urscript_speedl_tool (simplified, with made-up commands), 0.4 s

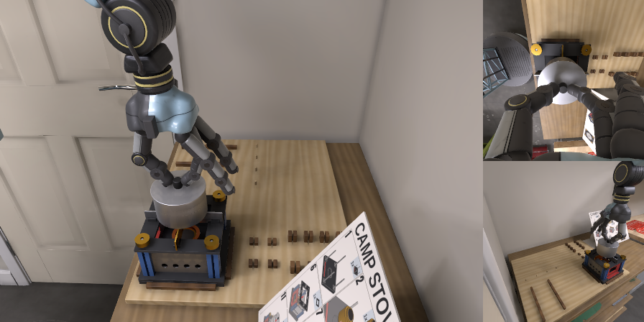R -128 410 531, 6 100 0, 99 -6 -9, 13, tips 0 -19 175, 30 99 175, 0 17 178, -30 99 175. Base. Camera 634, -1 58 81, 100 2 0

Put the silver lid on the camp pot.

speedl(in_tool([0.000, 0.000, -0.008, 0.00, 0.00, 0.00]), a=5)
rq_move(229)
set_thumb([0.000, -0.013, 0.003])
set_index([0.000, 0.000, 0.000])
set_middle([0.000, 0.016, 0.003])
set_ring([0.000, 0.000, 0.000])
set_base([0.000, 0.000, 0.000])
